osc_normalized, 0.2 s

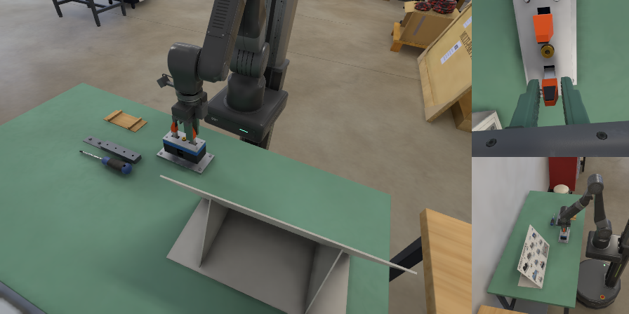R 387 -19 116, 0 0 -100, -100 -5 0, 22. Base. Camera 852 330 612, -64 -28 -71, -46 88 7

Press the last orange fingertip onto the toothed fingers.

[0.001, -0.005, 0.047, 0.000, 0.000, 0.000, 0.45, 0.000, 0.000, 0.000]
